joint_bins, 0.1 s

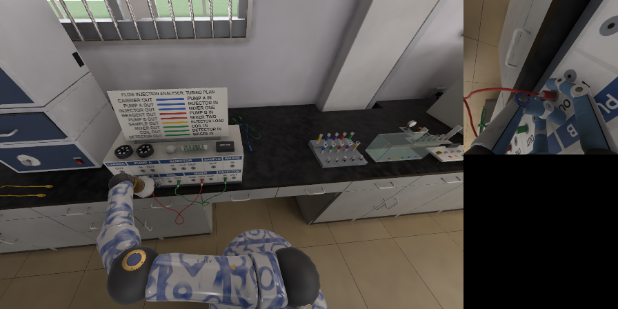R joints -92 78 -70 72 56 51 34, 479 488 46, 47 -2 -88, 88 -3 47, 28, tips 0 28 103, 16 9 146, -16 9 146. Torso joints 543. Base. Head -5 47. Camera 20 145 747, 68 -6 -73, -9 -100 0

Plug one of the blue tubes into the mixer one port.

126 126 125 130 128 131 128 50 128 128 128 128 128 128 128 128 128 129 128 128 128 128 128
